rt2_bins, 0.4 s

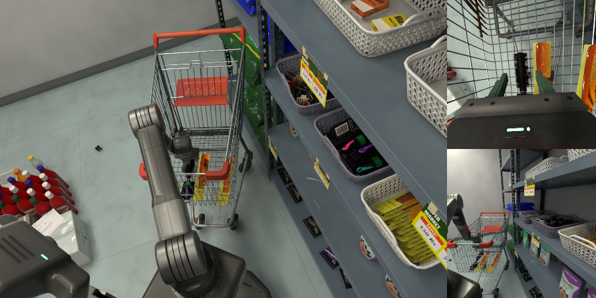R 575 375 580, 24 24 -94, 36 -92 -15, 60. Camera -97 -344 1920, 47 35 -81, 42 -89 -14

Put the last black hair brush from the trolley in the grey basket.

0 125 134 90 128 129 131 117
